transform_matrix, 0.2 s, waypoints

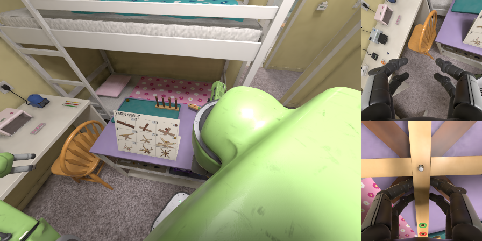R 313 -732 61, 0 1 -100, -15 99 1, 27, tips 18 -21 146, 18 21 146, -18 21 146, -18 -21 146. L 599 193 406, 57 0 -82, -54 -75 -38, 56, tips 18 36 146, 18 -36 146, -18 -36 146, -18 36 146. Base. Head -50 52. Camera 81 -61 816, 39 -47 -79, -77 -64 0
right matrix: -0.988 -0.155 0.002 0.313 -0.155 0.988 0.008 -0.732 -0.003 0.007 -1.000 0.061; gripper: 0.027; thumb: 0.018 -0.021 0.146; index: 0.018 0.021 0.146; middle: -0.018 0.021 0.146; ring: -0.018 -0.021 0.146
left matrix: 0.616 -0.541 0.572 0.599 -0.661 -0.750 0.002 0.193 0.429 -0.379 -0.820 0.406; gripper: 0.056; thumb: 0.018 0.036 0.146; index: 0.018 -0.036 0.146; middle: -0.018 -0.036 0.146; ring: -0.018 0.036 0.146
base: 0.000 0.000 0.000
head: -0.876 0.908

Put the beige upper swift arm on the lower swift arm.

right matrix: -0.988 -0.155 0.001 0.312 -0.155 0.988 0.009 -0.732 -0.002 0.008 -1.000 0.060; gripper: 0.032; thumb: 0.018 -0.024 0.146; index: 0.018 0.024 0.146; middle: -0.018 0.024 0.146; ring: -0.018 -0.024 0.146
left matrix: 0.616 -0.541 0.573 0.599 -0.661 -0.750 0.002 0.193 0.429 -0.380 -0.820 0.406
